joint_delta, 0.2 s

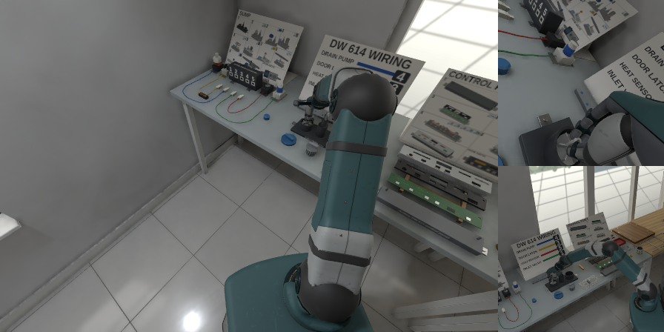R joints 21 38 86 19 0, 688 -222 61, 0 0 -100, 94 -35 0, 4, tips 15 39 124, 21 58 125, 4 58 125. Torso joints 492. Base. Camera 15 159 657, 61 -11 -78, -18 -98 0

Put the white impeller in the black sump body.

R500509504487500496t502511496i500492497m500495497 B500500500
